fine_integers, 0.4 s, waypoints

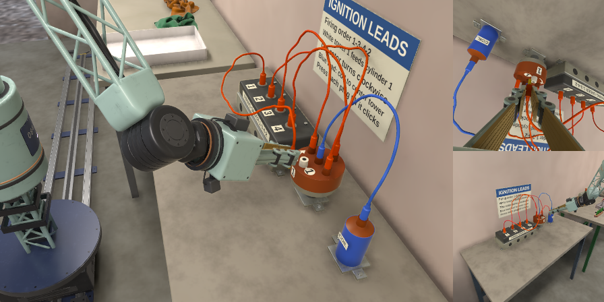R 821 -592 207, 81 30 -51, -40 91 -11, 14. Camera 538 -1132 712, 20 74 -64, 97 -26 0
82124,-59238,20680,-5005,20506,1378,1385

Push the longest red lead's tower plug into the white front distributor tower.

84960,-56380,21180,-2483,19038,1719,11
